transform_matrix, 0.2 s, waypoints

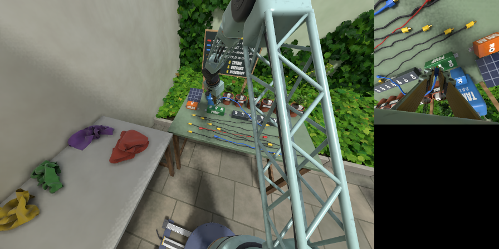R 934 269 154, 37 -19 -91, 55 84 5, 14. Base. Camera 56 235 782, 65 22 -73, 31 -95 0
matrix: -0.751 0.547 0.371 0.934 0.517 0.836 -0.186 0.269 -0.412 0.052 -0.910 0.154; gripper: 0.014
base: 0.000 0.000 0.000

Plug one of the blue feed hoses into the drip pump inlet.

matrix: -0.682 0.495 0.538 0.981 0.386 0.869 -0.309 0.274 -0.621 -0.003 -0.784 0.126; gripper: 0.000
